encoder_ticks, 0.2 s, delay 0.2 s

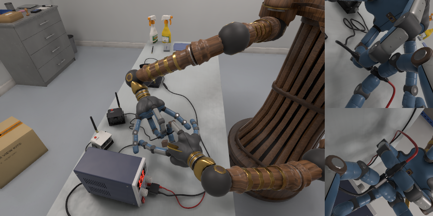R joints -16 104 125 72 -71 -106 -135, 836 -150 86, 10 87 -48, 4 47 88, 6, tips 0 -12 162, 116 0 177, -1 13 162, -116 0 177. L joints 6 53 -33 62 98 -80 112, 803 -158 88, -13 -96 -26, -4 -26 97, 6, tips 0 12 161, 115 0 177, -1 -13 162, -115 0 177. Torso joints 89. Camera 1087 236 654, -41 -62 -67, -82 57 -4
1867,3226,3468,2870,1243,843,509,6,0,-12,162,116,0,177,-1,13,162,-116,0,177,2120,2651,1670,2754,3159,1142,3317,6,0,12,161,115,0,177,-1,-13,162,-115,0,177,89

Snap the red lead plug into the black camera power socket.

1865,3227,3468,2876,1242,841,506,0,0,-2,153,115,0,177,0,-3,149,-116,0,177,2112,2664,1674,2727,3162,1142,3305,0,0,1,153,116,0,176,2,5,148,-116,0,176,89
